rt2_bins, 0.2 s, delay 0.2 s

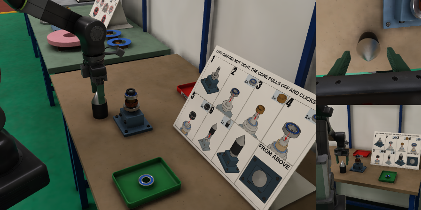R 406 -103 86, 0 0 -100, -39 -92 0, 75. Base. Camera -135 -875 595, 63 58 -51, 68 -74 0

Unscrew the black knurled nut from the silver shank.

0 131 116 150 128 128 65 157 128 128 128
